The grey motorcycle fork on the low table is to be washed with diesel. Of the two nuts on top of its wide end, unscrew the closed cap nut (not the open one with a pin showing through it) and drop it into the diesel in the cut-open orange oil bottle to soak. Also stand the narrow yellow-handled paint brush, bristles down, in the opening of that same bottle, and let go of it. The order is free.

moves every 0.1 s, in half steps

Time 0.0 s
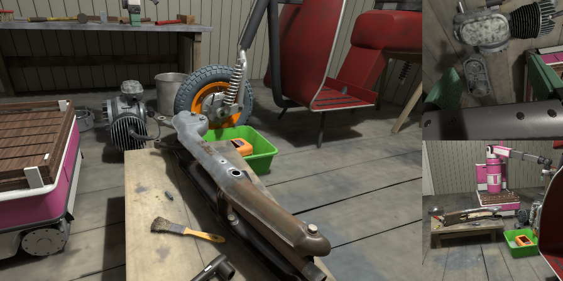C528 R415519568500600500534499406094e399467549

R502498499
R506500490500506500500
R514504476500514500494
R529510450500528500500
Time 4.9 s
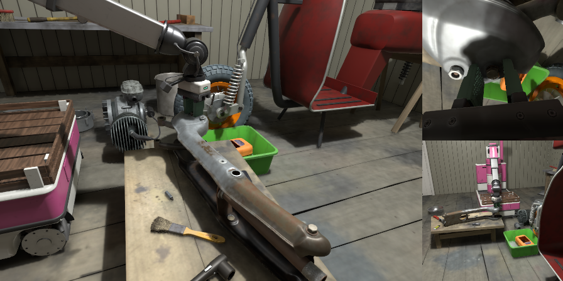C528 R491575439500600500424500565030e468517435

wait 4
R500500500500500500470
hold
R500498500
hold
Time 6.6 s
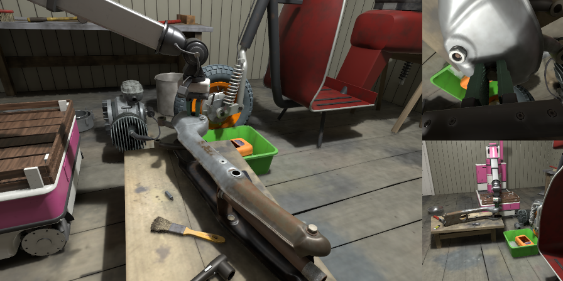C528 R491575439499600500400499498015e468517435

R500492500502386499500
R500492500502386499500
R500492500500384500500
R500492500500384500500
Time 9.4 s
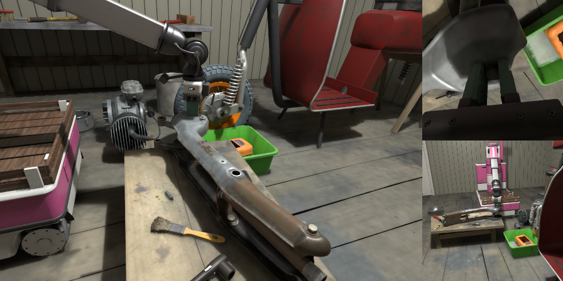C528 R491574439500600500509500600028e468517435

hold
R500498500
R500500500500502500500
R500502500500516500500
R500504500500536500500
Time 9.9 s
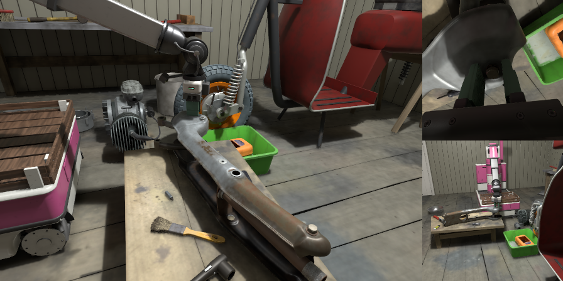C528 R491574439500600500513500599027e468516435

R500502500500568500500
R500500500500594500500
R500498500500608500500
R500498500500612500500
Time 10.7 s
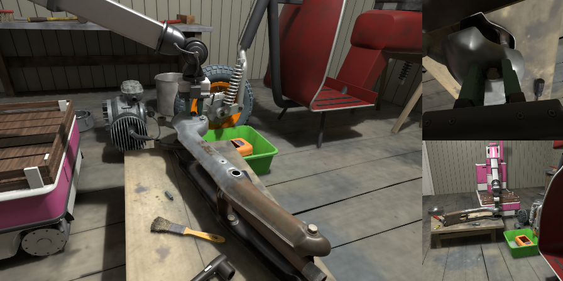C528 R491574438500600501600500508027e468517434

R500498500498612501500
R500498500500612500500
R500498500500614500500
R500500500500614500500
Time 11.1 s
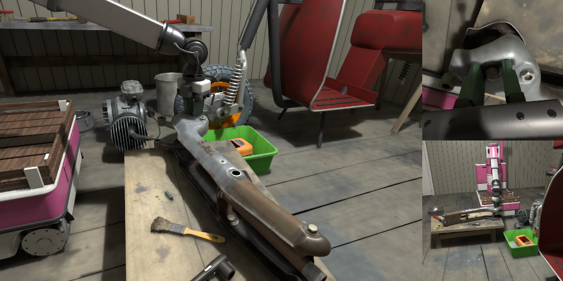C528 R491574438500600500576500435027e468517435

R500500500501612502500
R500498500501612502500
R500498500500612500500
R501498502498612501500
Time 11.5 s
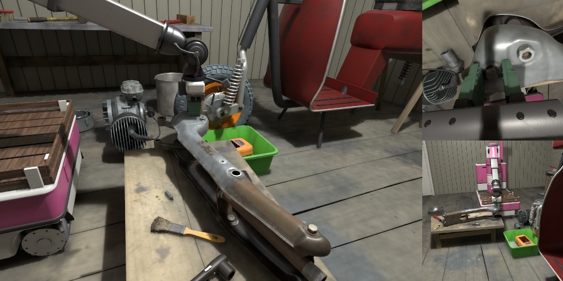C528 R491574438500600500508500400027e468517435

R500498500500612500500
R500498500500612500500
R500498500500612500500
R500500500501612502500
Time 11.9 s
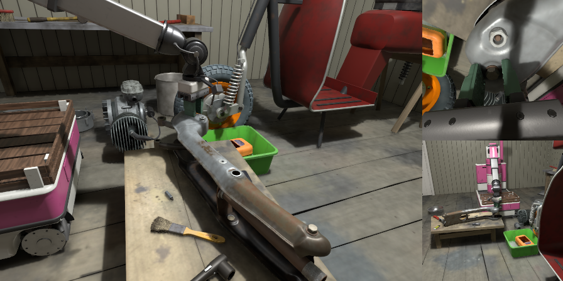C528 R491574439500600500436500423027e468517435

R500498500501614502500
R500498500500614500500
R500498500498612501500
R500500500500612500500
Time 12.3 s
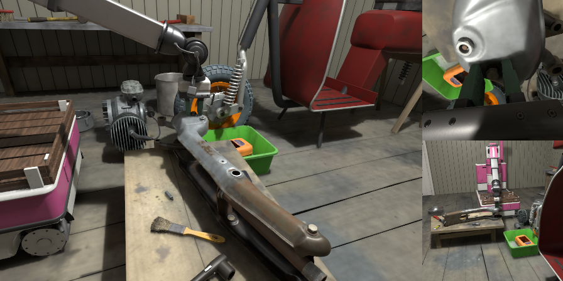C528 R491574438500600500400500491027e468517435

R500498500500612500500
R500498500500606500500
R500498500500568500500
R500500500500528500500
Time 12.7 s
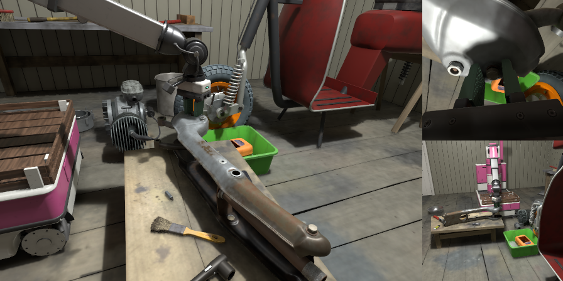C528 R491574438500600500417500556027e468517435

R500498500
R500498500500500500473
hold
hold
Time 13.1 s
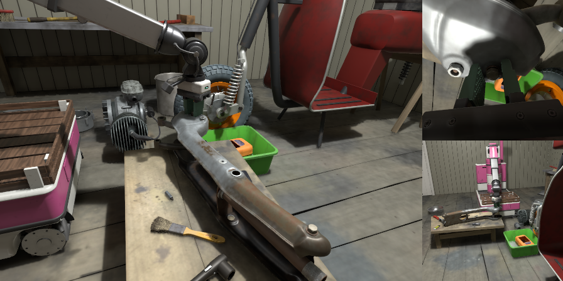C528 R491574438500600500418500557015e468517435

hold
R500498500500498500500
R500496500500484500500
R500492500500464500500
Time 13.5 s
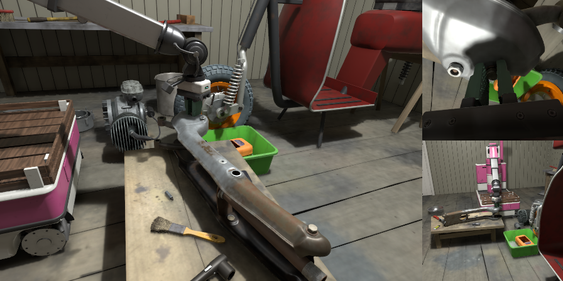C528 R491574438500600500416500554015e468517435

R500492500500432500500
R500492500500406500500
R500492500500392500500
R500492500500388500500
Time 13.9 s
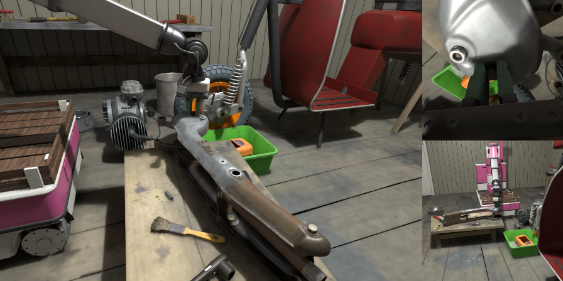C528 R491574438500600500400500499015e468517435

R500492500500388500500
R500492500500388500500
R500492500500388500500
R500492500500386500500
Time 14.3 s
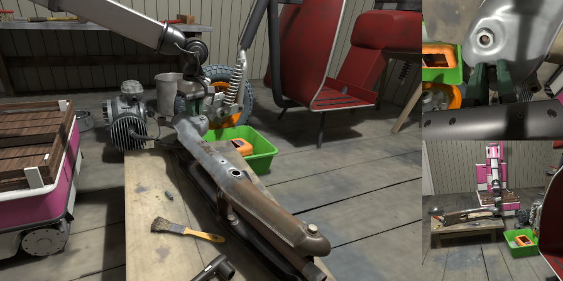C528 R491574438500600500423500436015e468517435

R500492500500386500500
R500492500502388499500
R500492500502388499500
R500492500500388500500
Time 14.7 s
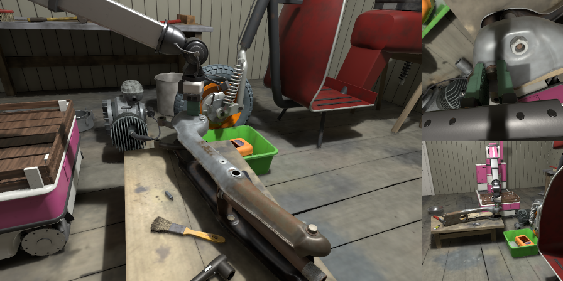C528 R491574439500600500500500400015e468516435

R500492500499388498500
R500492500502388499500
R500492500502386499500
R500494500500386500500
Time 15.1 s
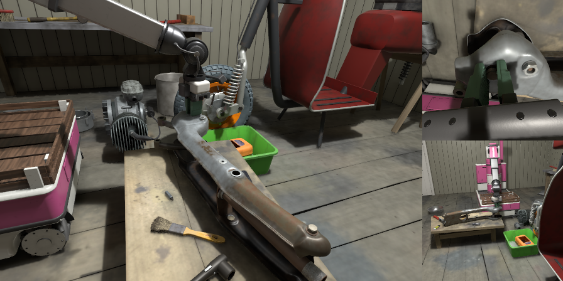C528 R491574439500600500571501429015e468516435

R500494500499388498500
R500494500500388500500
R500494500502388499500
R500494500502388499500
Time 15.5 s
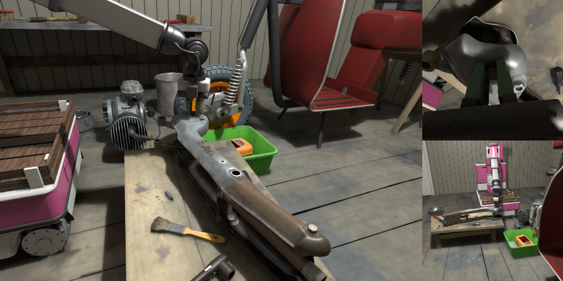C528 R491574439499600500600501500015e468516435

R500494500502388499500
R502494499500386500500
R502494499499386498500
R502494499501388497500
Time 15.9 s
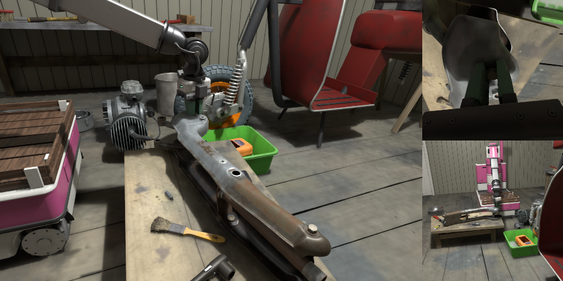C528 R491574439499600500571501571015e468516435

R502494499502388499500
R502494499502394499500
R502494499500430500500
hold
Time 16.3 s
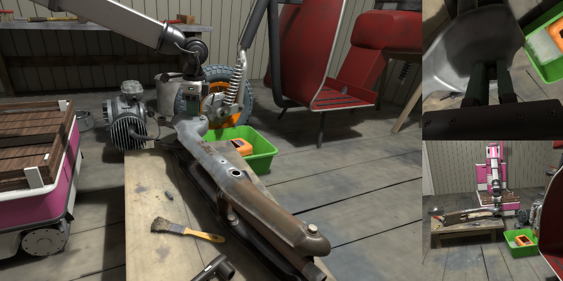C528 R491574439499600500511500599015e468516435

hold
hold
R502494499500500500512
hold
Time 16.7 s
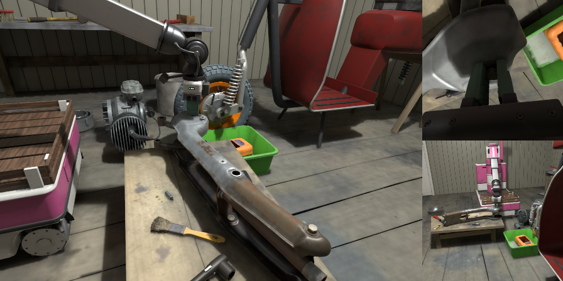C528 R491574439499600500508500600017e468516435

hold
hold
R498502501500510500500
R498504501500526500500
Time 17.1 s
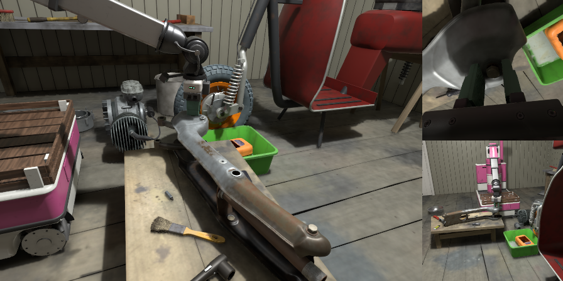C528 R491574438499600500510500599027e468516435

R500502500500552500500
R500500500500582500500
R500500500500604500500
R500500500500612500500
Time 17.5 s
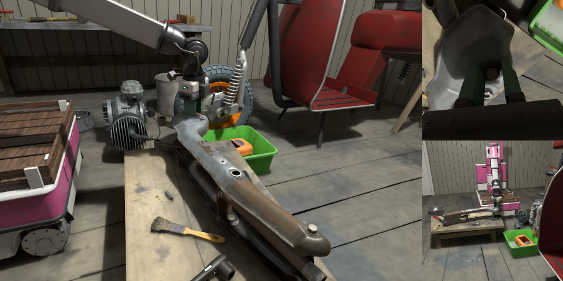C528 R491574438500600500557500582027e468516435

R500498500500612500500
R500498500498612501500
R500498500498612501500
R500498500500612500500
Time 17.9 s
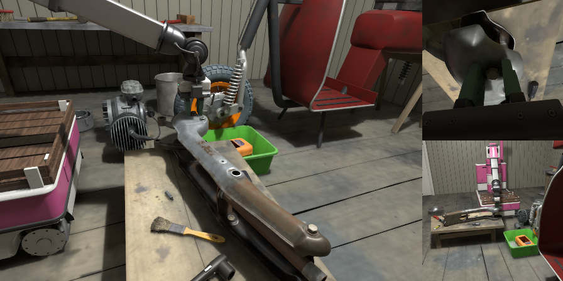C528 R491574438500600500596500527027e468516435

R500498500500612500500
R500498500501612502500
R501498502501612502500
R500498500500612500500
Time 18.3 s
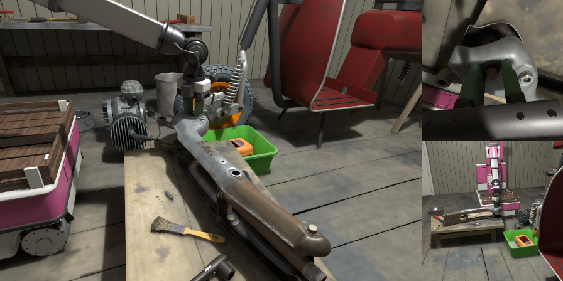C528 R491574439500600500582500443027e468516434

R500500500498614501500
R500500500498614501500
R500498500500612500500
R500498500500612500500
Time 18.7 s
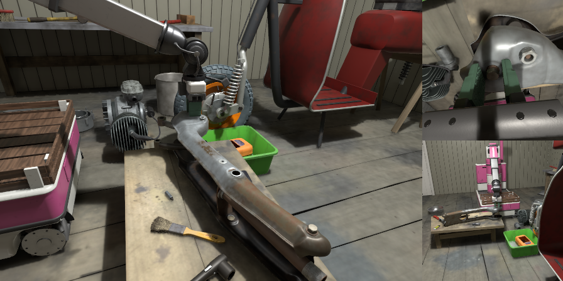C528 R491574439500600500518500402027e468516435

R500498500500612500500
R500498500500612500500
R500498500500612500500
R500498500501612502500
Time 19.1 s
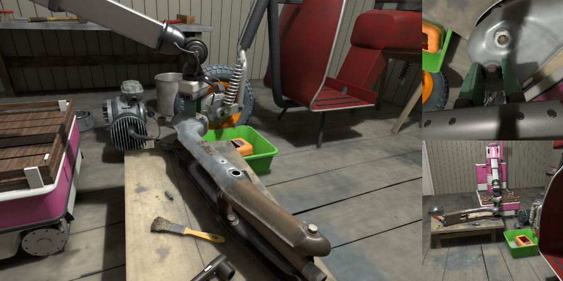C528 R491574438500600500444500417027e468516435

R500498500501612502500
R500498500500612500500
R500500500500614500500
R500500500500614500500
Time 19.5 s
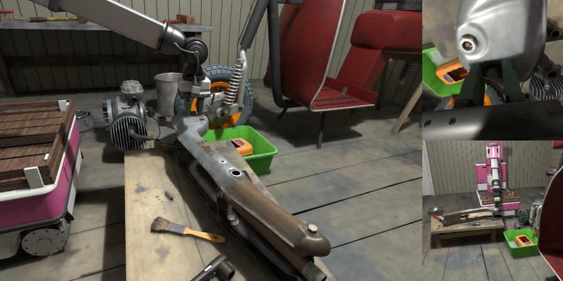C528 R491574439500600500404500472027e468516435

R500498500500612500500
R500498500498612501500
R500498500498588501500
R500498500500548500500
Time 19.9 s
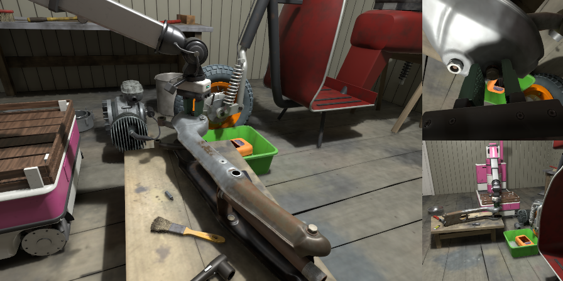C528 R491574438500600500412500547027e468516435

hold
hold
R500500500500500500473
hold
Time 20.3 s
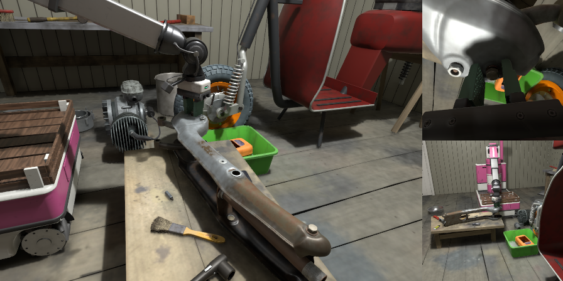C528 R491574438500600500418500558027e468516435

hold
hold
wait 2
R500496500500490500500
R500492500500474500500
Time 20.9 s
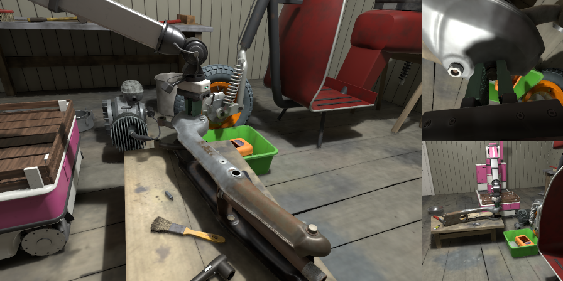C528 R491574438500600500418500557015e468517435

R500490500500448500500
R500490500500418500500
R500490500500398500500
R500490500500390500500
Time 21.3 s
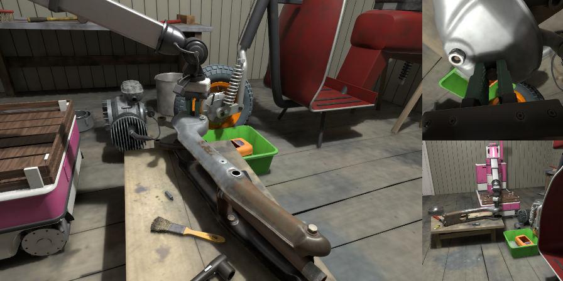C528 R491574438500600500400500509015e468516435

R500490500500388500500
R500492500500386500500
R500492500500386500500
R500492500500388500500
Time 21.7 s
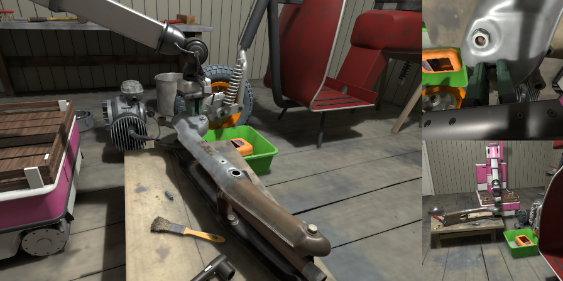C528 R491574438500600500423500436015e468516435

R500492500502388499500
R500492500502388499500
R500492500500388500500
R500492500500388500500
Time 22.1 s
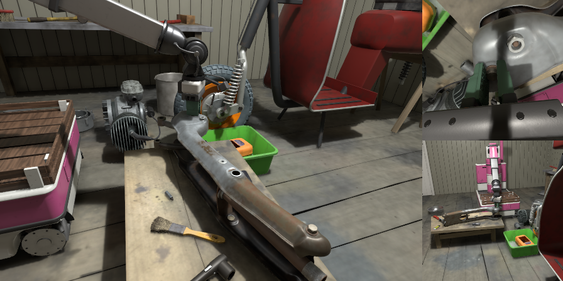C528 R491574439500600500491500400015e468516435

R500492500500386500500
R500492500500386500500
R500492500500388500500
R500492500502388499500
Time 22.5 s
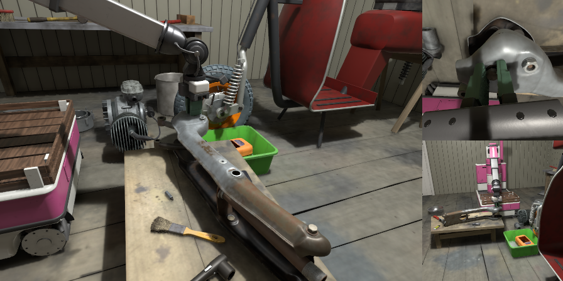C528 R491574439500600500564500423015e468516435

R500492500502388499500
R500492500502388499500
R500492500500388500500
R502492499500388500500
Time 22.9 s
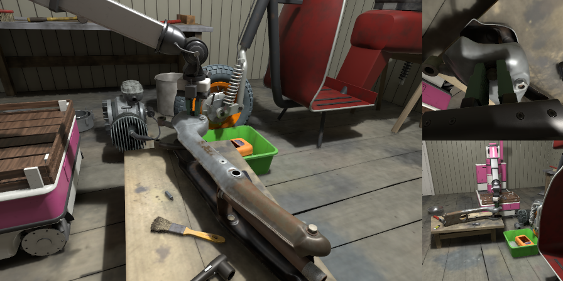C528 R491574439500600500600500490015e468516435

R502492499502386499500
R502492499502386499500
R502492499501388497500
R502492499499388498500
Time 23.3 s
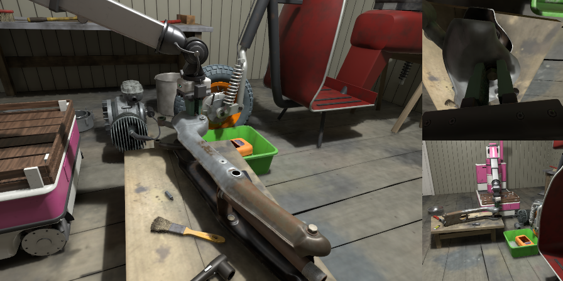C528 R491574439499600500577500563015e468516435

R502492499499388498500
R502492499502388499500
R502492499502410499500
R502492499499452498500
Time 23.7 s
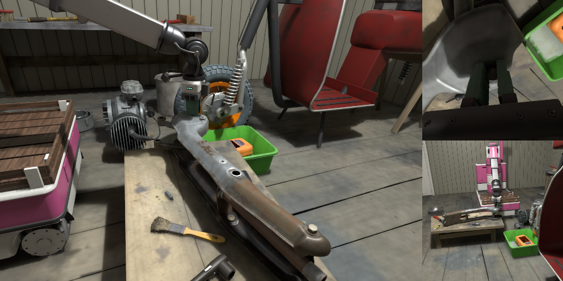C528 R491574439499600500515500599015e468516435

R502492499499486498500
hold
hold
R502494499500500500512
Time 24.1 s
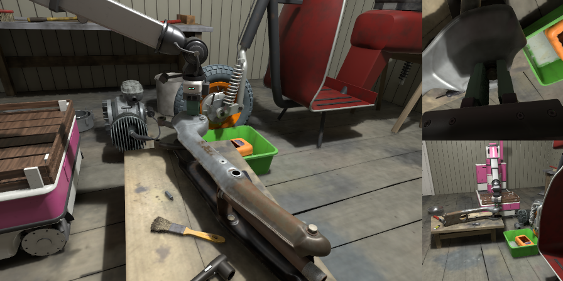C528 R491574439499600500508500600015e468516435

hold
hold
hold
R500500500500510500500
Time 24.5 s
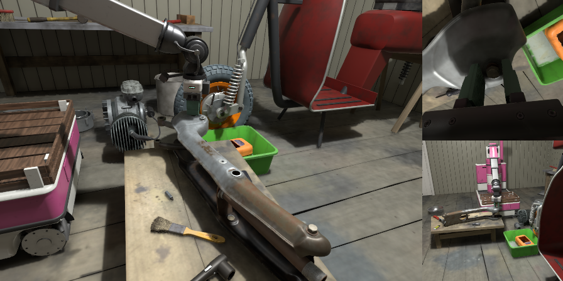C528 R491573438499600500508500600027e468516435

R500502500500526500500
R500504500500552500500
R501502502500584500500
R501500502500606500500
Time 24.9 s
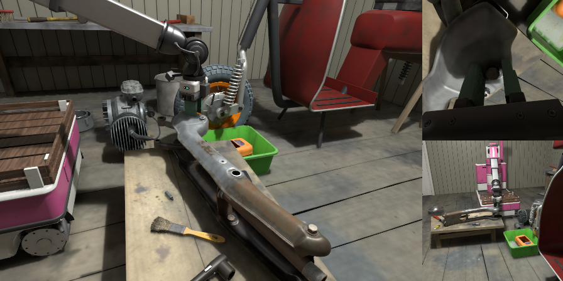C528 R491574438500600500541500591027e468516435

R500498500500616500500
R499498498498616501500
R500498500498616501500
R501498502500616500500
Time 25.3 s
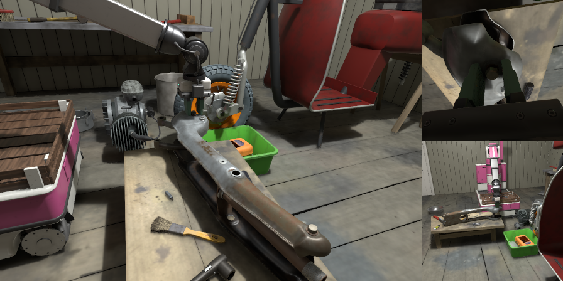C528 R491574438500600500597500524027e468516435

R500498500500616500500
R500498500500616500500
R500498500501616502500
R500498500501616502500
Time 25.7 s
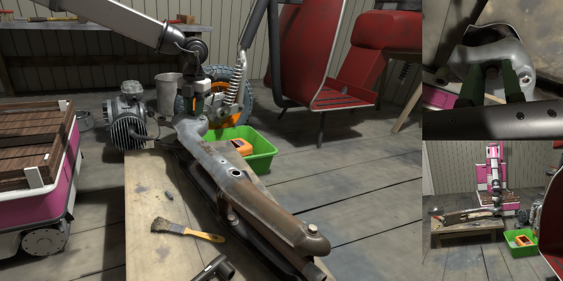C528 R491574439500600500584500446027e468516435

R500500500500616500500
R500500500498616501500
R500498500498616501500
R500498500500616500500
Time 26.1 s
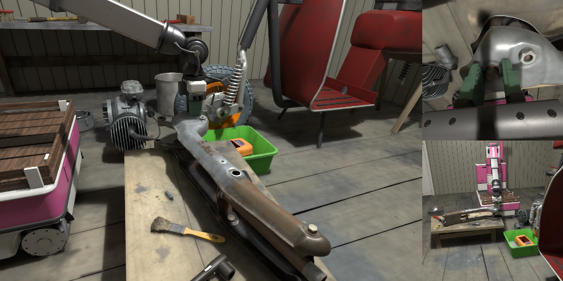C528 R491574438500600500519500402027e468516435

R500498500500616500500
R500498500501616502500
R500498500501616502500
R500498500500616500500
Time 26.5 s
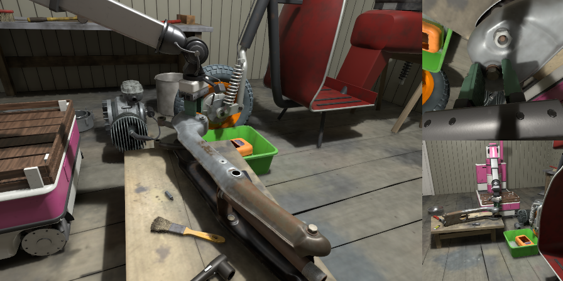C528 R491574438500600500451500413027e468516435

R500500500500616500500
R500498500500592500500
R500498500500550500500
hold
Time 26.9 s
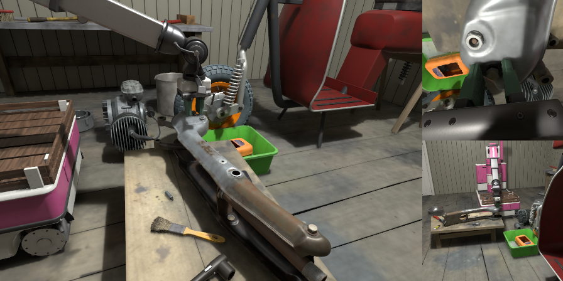C528 R491574438500600500409500458027e468516434

hold
R500500500500500500473
hold
hold
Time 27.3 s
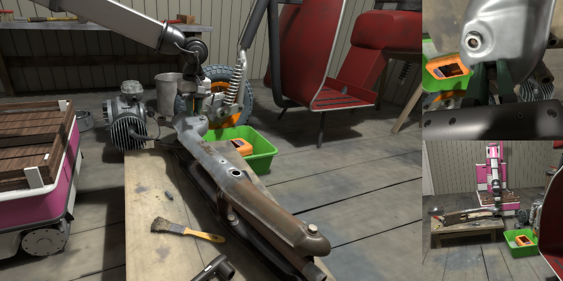C528 R491574438500600500409500458015e468516435

hold
R500496500500490500500
R500494500500474500500
R500492500500448500500
